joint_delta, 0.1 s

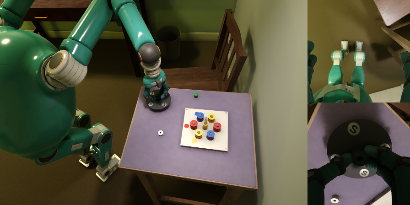R joints 139 17 111 136 82 74 83, 282 -451 42, 0 0 -100, 92 -40 0, 16, tips 0 -17 145, 12 16 146, -12 16 146. L joints 143 33 -75 87 -66 96 -3, 433 -77 208, 0 0 -100, 0 -100 0, 126, tips 0 75 145, 12 -74 147, -12 -74 147. Torso joints 337. Base. Camera -117 -849 768, 41 43 -80, 59 -79 -13

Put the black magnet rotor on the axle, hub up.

R519560444436433518510485t500516494i500488495m500487495 L501500500500500500500500 B500500500
